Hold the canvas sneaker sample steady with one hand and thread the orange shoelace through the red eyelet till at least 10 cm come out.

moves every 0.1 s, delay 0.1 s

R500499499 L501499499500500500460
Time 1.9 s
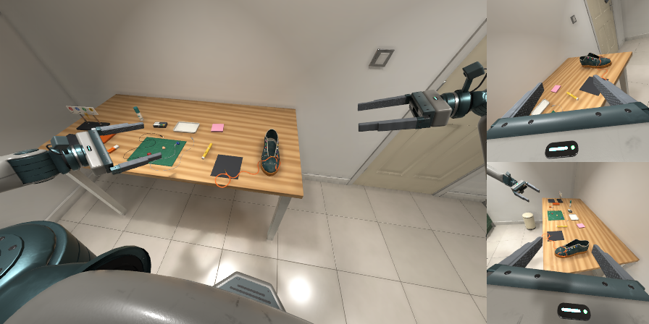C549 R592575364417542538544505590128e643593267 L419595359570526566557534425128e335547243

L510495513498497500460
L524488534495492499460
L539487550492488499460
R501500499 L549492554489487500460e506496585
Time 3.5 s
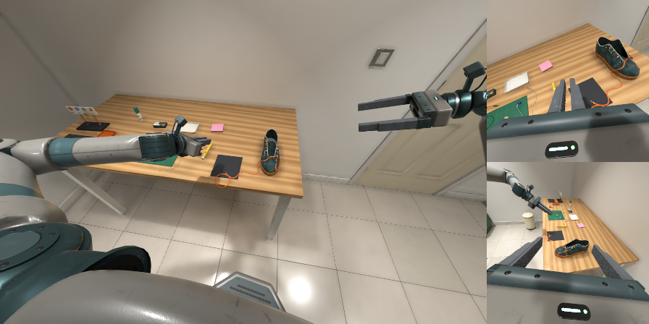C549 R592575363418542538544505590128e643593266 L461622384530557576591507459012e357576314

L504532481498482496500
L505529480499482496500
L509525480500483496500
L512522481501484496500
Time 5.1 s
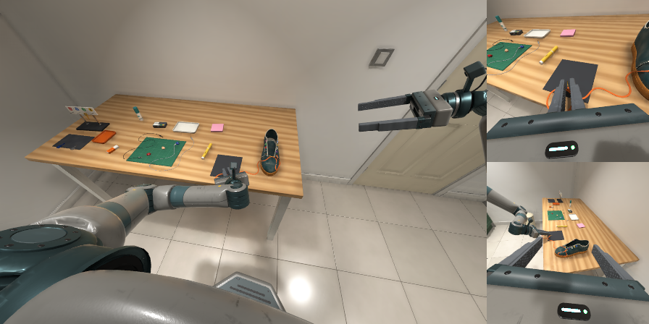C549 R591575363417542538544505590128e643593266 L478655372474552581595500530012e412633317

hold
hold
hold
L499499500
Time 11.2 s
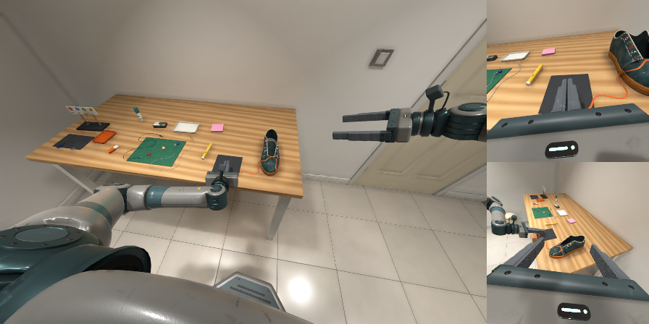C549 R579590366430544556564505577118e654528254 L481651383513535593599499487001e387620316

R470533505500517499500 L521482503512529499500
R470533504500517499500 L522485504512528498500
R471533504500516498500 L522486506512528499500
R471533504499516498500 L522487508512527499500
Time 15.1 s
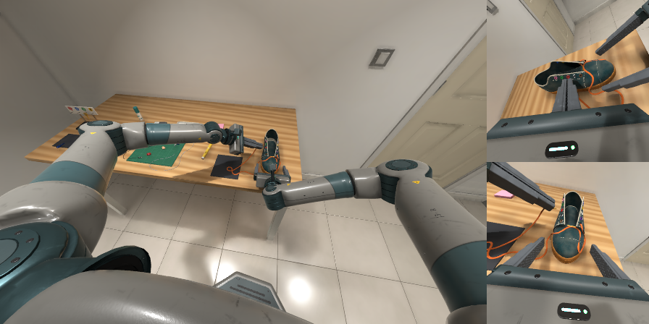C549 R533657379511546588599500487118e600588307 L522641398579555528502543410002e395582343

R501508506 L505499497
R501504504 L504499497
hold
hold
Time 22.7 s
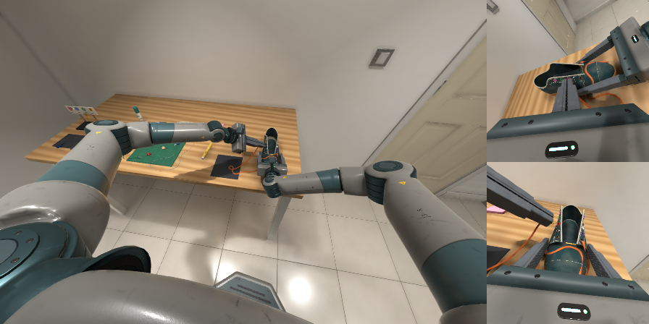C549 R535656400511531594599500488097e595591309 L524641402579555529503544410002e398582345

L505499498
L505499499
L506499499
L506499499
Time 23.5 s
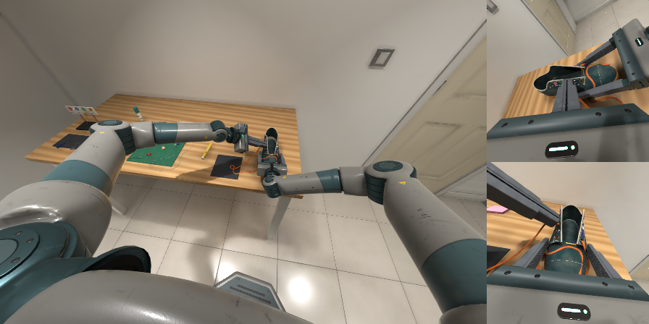C549 R535656400511531594599500488097e595591309 L527642402579555529503544410001e401583346

L507499498
hold
hold
hold
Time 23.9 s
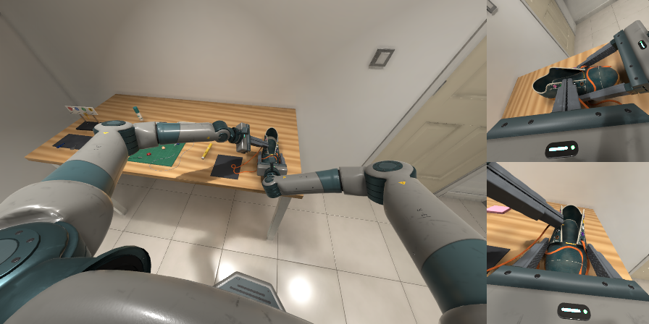C549 R535656400512531594599500488097e595591309 L529642402579555529503544410001e402583346

R499499499
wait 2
R500499499
hold
L501499498500500500511
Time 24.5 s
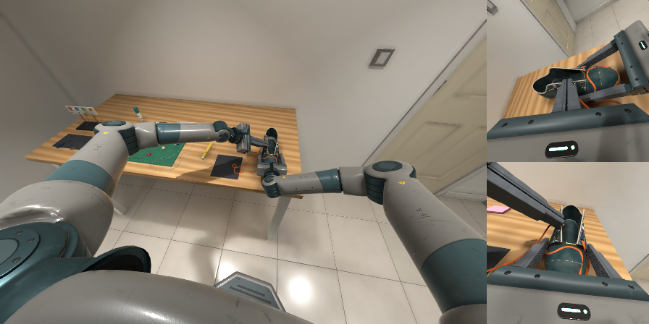C549 R535656400512531594599500488097e595591309 L529642402579555529503544410001e402583346

hold
L501499498
hold
hold
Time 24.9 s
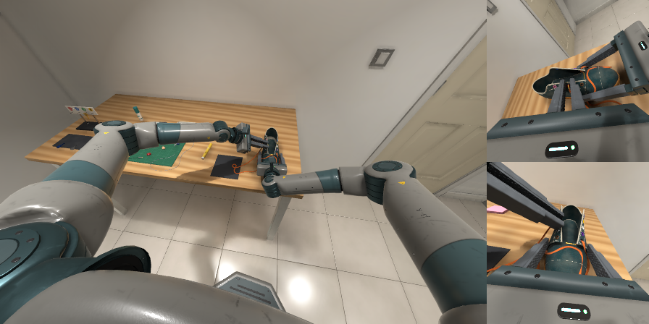C549 R535656400512531594599500488097e595591309 L529642402579555529503543410013e402583346

hold
L495496497
L490492494500500502500
L489489493498497509500
L494488493496493517500
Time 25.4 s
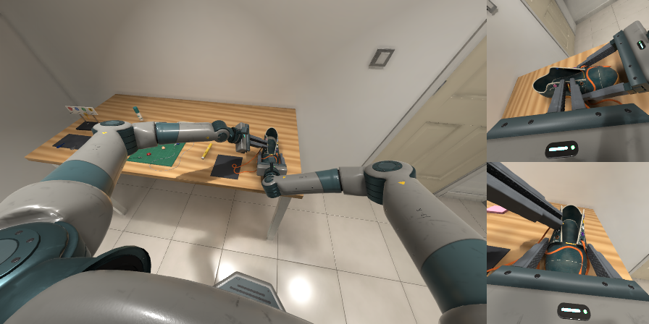C549 R535656400512531594599500488097e595591309 L527641401578556529502543410012e400582346

L500489496494490524500e529473519
L504492498493488527500e544469524
L507494500493488528500
L508495500493488528500
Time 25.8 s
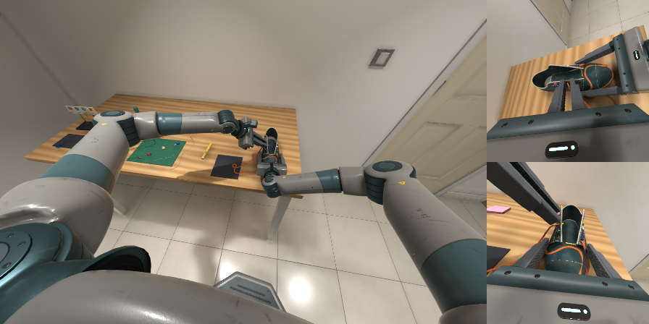C549 R535656400512531594599500487097e595591309 L527638400558575531501538407012e411573352

L508496501493488528500
L509497501494488528500
L510499501494488528500
L511500501493488528500
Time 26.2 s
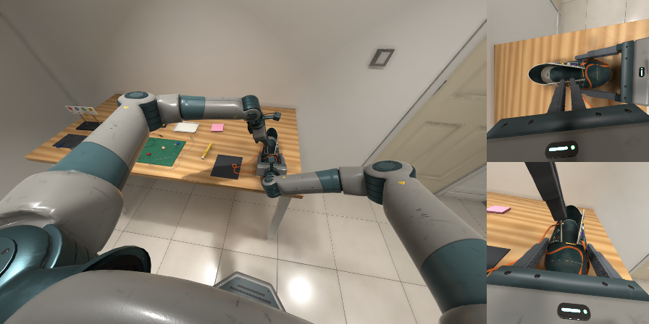C549 R535656400512531594599500487097e594591309 L530637401523592530504530405012e433563358

L511501501493489528500
L511502501493489528500
L510502502494489527500
L510503502494489525500
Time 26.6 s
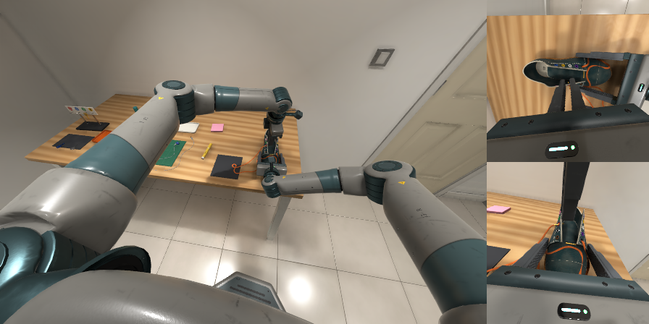C549 R535656400512531594599500487097e594591309 L533638402493597524507525403012e462559356

L506506501496492519500
L501511501
L496514501
R499499499 L493514502
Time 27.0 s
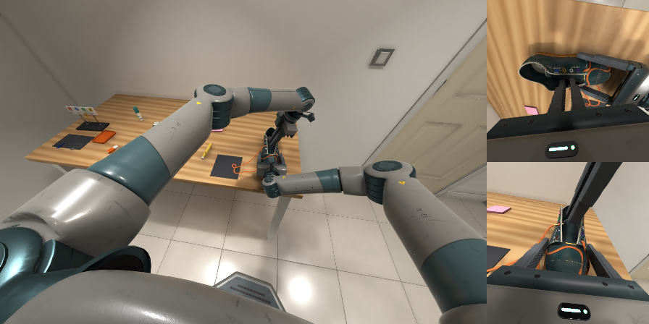C549 R534656400511531594599500488097e594590309 L534641403472594518511522403012e479561351

L493511501
L495508500
L497504499500500500500
hold
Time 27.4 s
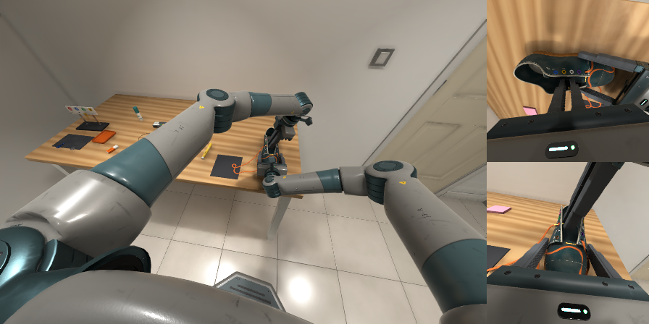C549 R535656399511531594599500488097e595590309 L533645404471594518511522403012e479563351

R500499499
hold
L499499499
hold
L499499499
L498499499
L497499498
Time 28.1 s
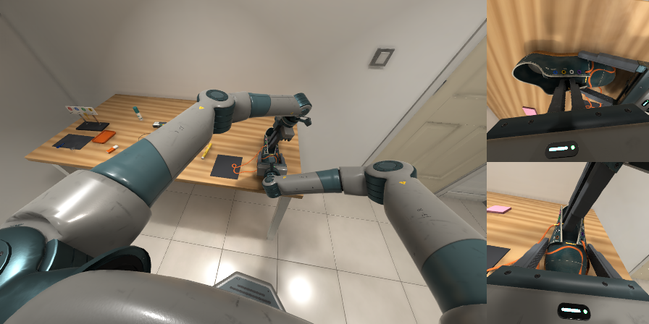C549 R535656399511531594599500488097e595590309 L533645404471594518511522403012e479563352

R499499499
hold
L499499499
hold
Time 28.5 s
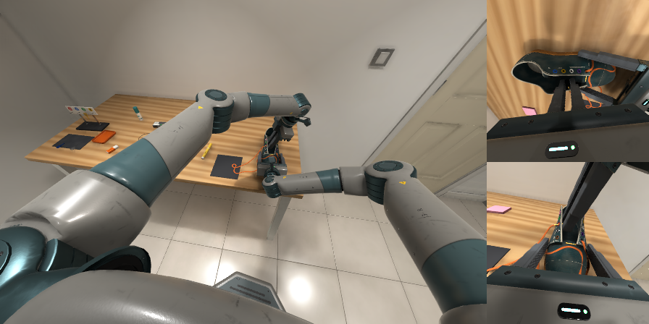C549 R535656400511531594599500488097e594590309 L532645404471594518511522403012e478563352

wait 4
L498499498
hold
L497499499
hold
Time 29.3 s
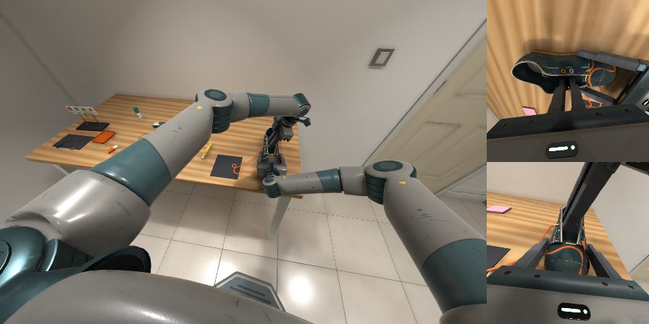C549 R535656399511531594599500488097e594590309 L532645404471594518511522403012e477563352

hold
R500499499
hold
L499499499500500500488
hold
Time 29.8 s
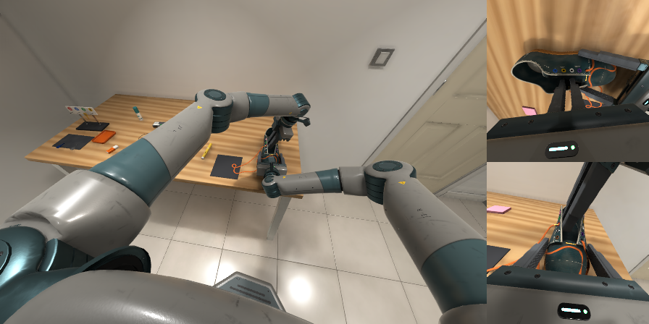C549 R535656399511531594599500488097e594590309 L532645404471594518511522403012e477563352

hold
L499498499
hold
hold
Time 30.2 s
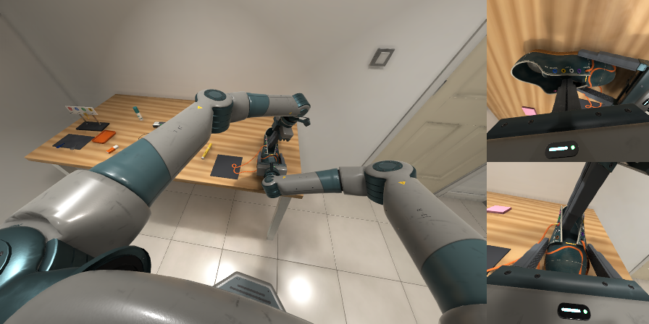C549 R535656399511531594599500488097e594591309 L532645404471594518511522403001e477563352

L499500499500500508500
L499501499499500515500
L500502499499500518500
L502501498499500515500
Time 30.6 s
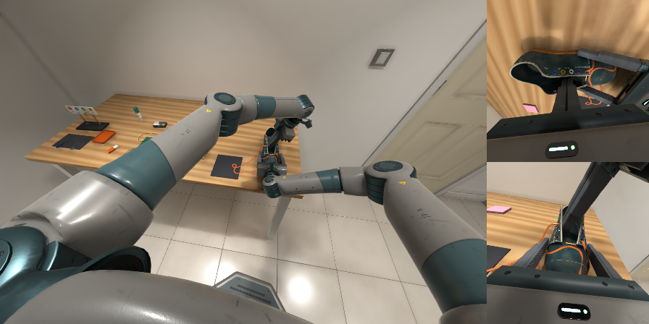C549 R535656400511531594599500488097e595591309 L532646404459590517508522403001e489566347

L504501498500500509500
L504500498
L504499499501501496500
L504497499502501489500
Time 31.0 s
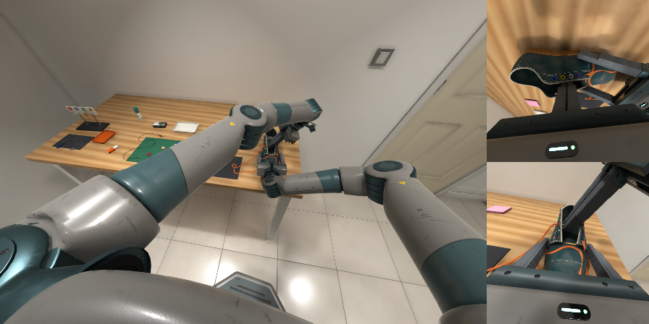C549 R534656400511531594599500488097e594591309 L533646404453587516507522403001e499568341

L503495499502503484500
R499499499 L504495497501505483500
L503495497500505487500
hold
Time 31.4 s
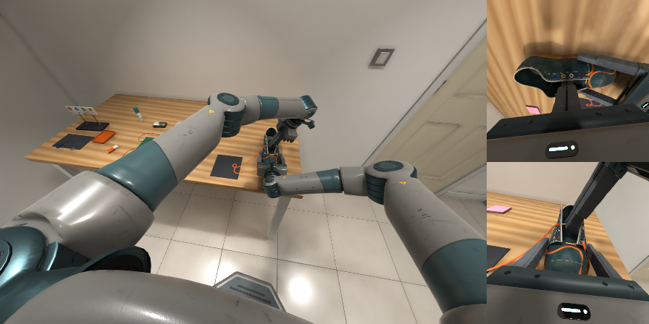C549 R535656399511531594599500488097e595590309 L535645404470593520506522403002e482564350

R500499499
hold
hold
L501497498500502493500
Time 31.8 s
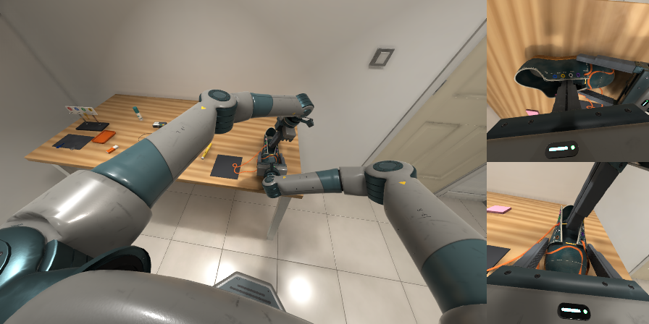C549 R535656399511531594599500488097e594591309 L535645404472594519506522403002e480563351

L503496497499504487500
L502494497498506481500
R499499499 L502492496497507479500
L503488495497507478500
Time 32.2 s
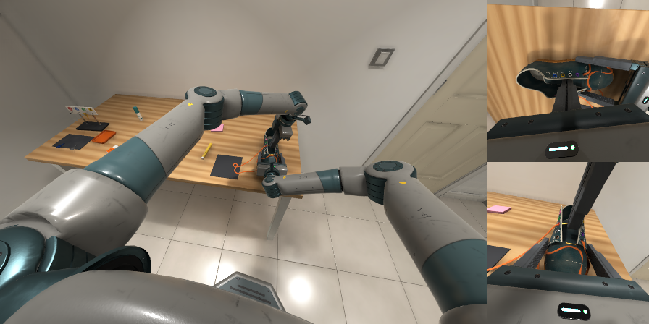C549 R535656399511531594599500488097e595591309 L536644403490598519504520402002e466562355

L505485493497507479500
L510481492498506482500
L515479492498505485500
R500499499 L522477500497504488500
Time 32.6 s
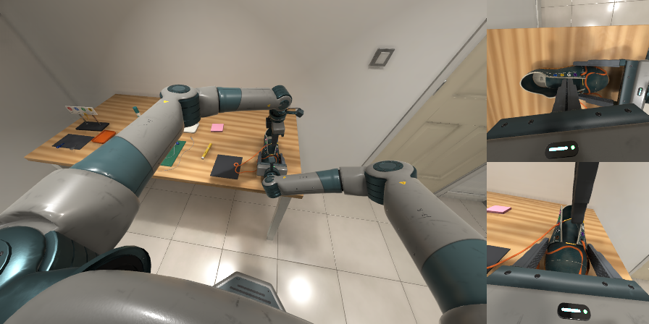C549 R535656399511531594599500488097e595591309 L540637401514598516500516401002e452562358

L527477510497503490500
L533477517496504491500
L537479518496504490500
L542484517495505489500
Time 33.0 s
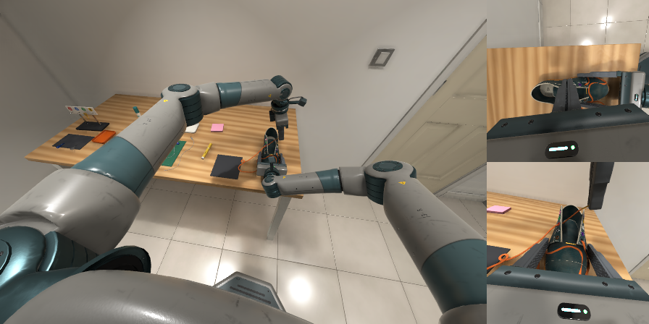C549 R535656399511531594599500488097e595591309 L549631405524597510498511401002e458562357

L545491514495505487500
L540503510495505488500
R500499499 L531515507496505489500
L518529503497504491500
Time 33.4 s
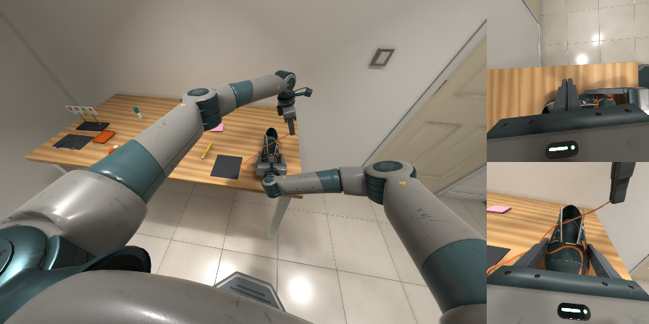C549 R535656399511531594599500488097e594591309 L563631410537593502492505400002e472565354

L507540500497503492500
L499547499498502493500
L497549498498502493500
L496549497498502494500
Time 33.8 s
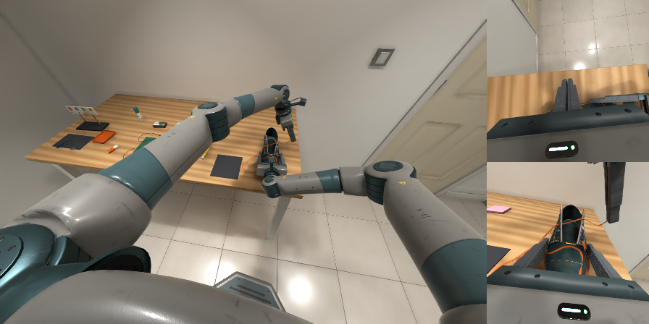C549 R535656399511531594599500488097e595591309 L565645410545589497489502401002e475575351

L496546497497502494500
L497532497
L498517497
hold
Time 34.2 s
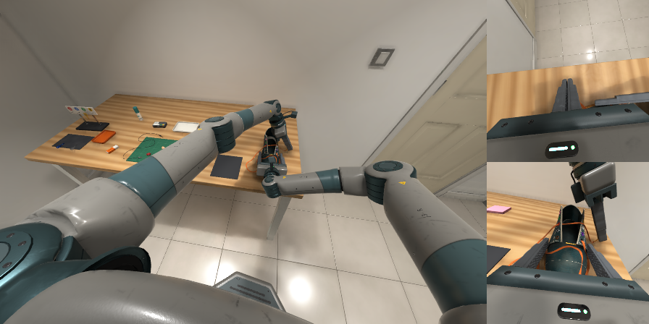C549 R535656399511531594599500488097e594591309 L564658410550586494488500401002e479582347

hold
hold
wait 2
L498497496
hold
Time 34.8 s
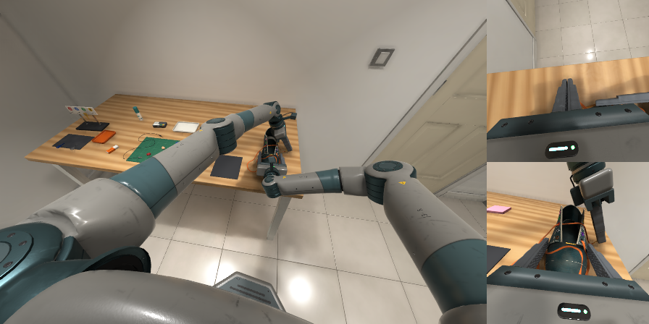C549 R535656399511531594599500488097e594591309 L564658410550587494488500401002e479582347

hold
hold
hold
R500499499500500500517 L499498497500500500522
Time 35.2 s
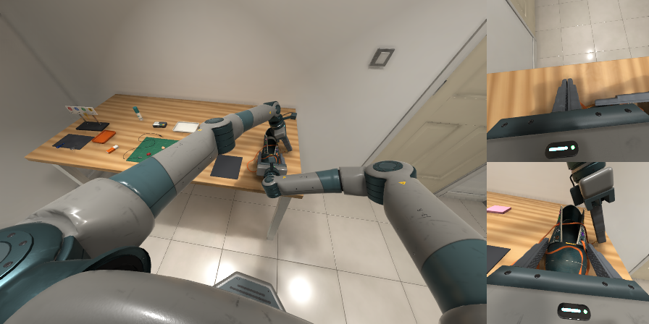C549 R535656399511531594599500488097e595591309 L564658410550587494488500401002e478583348

hold
hold
hold
L498488496
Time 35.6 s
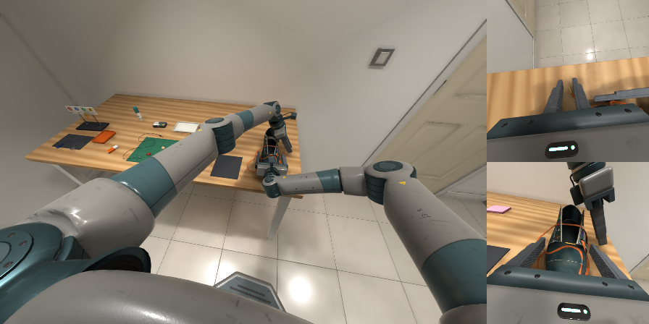C549 R535656399511531594599500488114e595591309 L564658410550587494488500401024e479582348

L498472495
R499495493 L497456495
R497488482498500500500e505492501 L498447494
R497482471497500500500e510487501 L496446493500500499500
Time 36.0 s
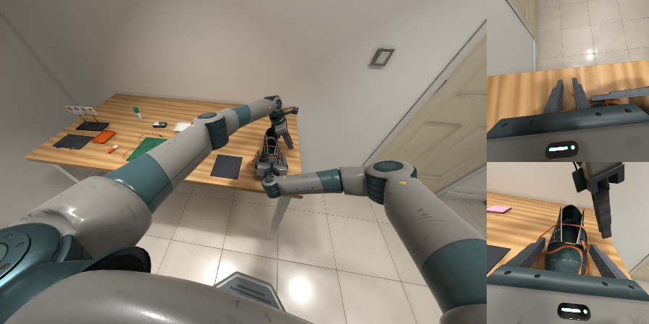C549 R534654396511532594599500488114e596590309 L563645409550587494488501401024e471578351

R496479465496500500500 L494446492500498498500
R499478462495499500500 L488450491500496497500
R503477461494497500500 L480453488500492494500
R507476458493495500500 L472456485500489492500
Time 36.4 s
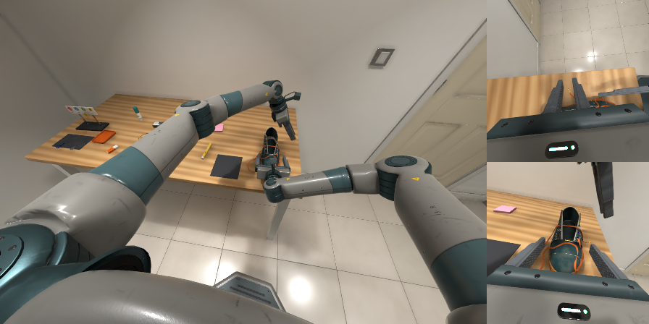C549 R534647384509538592599500490114e601584308 L559628407553585498494502400024e457571356

R512475456492494500500 L465459481500485489500
R515474453491493500500 L461460478500484488500
R517474452491492500500e540465484 L459462477499483487500
R515478460492493500500 L466468480499486489500
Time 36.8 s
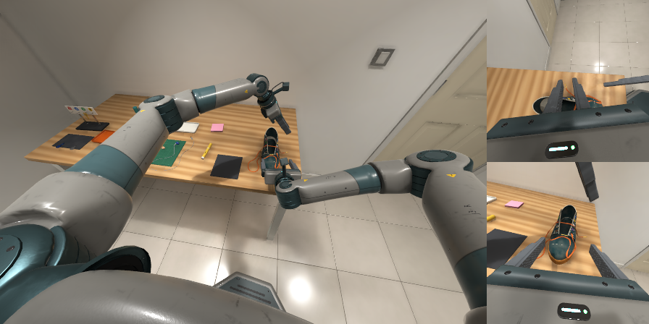C549 R538639371503546589600500497114e614575304 L548617401562578509511502401024e430569357

R509486474 L479480487
hold
L498498498499499499500
L500500499
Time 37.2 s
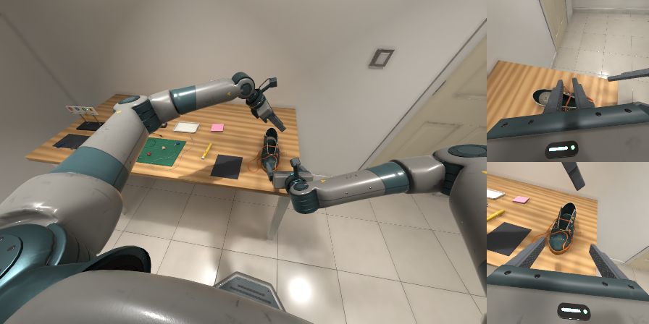C549 R541636365499550587600500501114e619570302 L543612399566574513519501402024e421569355

hold
hold
hold
hold
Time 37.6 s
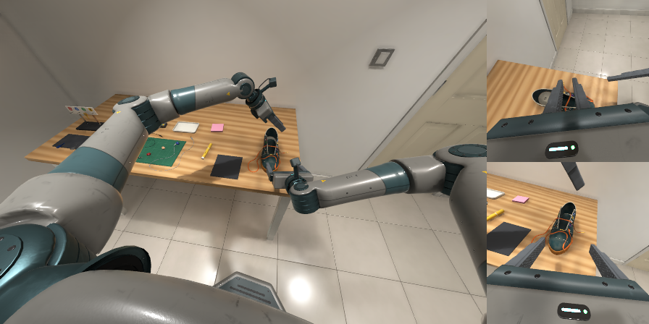C549 R541636364499550587600499501114e619570302 L543612398566574513519500402024e421569355

L501500500
L501501501
hold
L501499500
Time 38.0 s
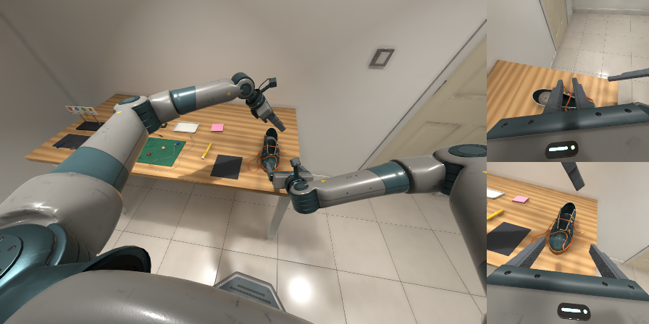C549 R541636364500550587600499501114e619570302 L543612399566574513519500402024e421569355

hold
hold
hold
hold
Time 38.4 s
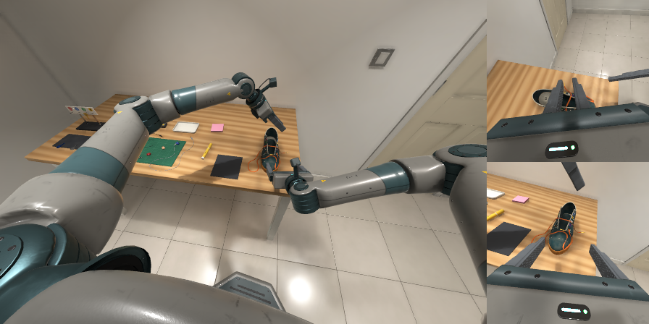C549 R541636364500550587600499501114e619570302 L543612399566574513519500402024e421569355

hold
L500499498
hold
hold
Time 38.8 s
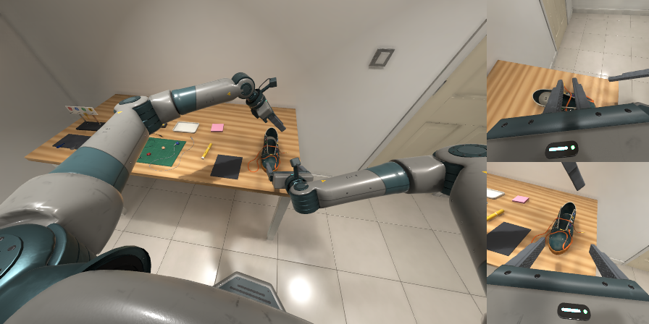C549 R541636364500550587600499501114e619570302 L543612399566574513519500402024e421569355

done
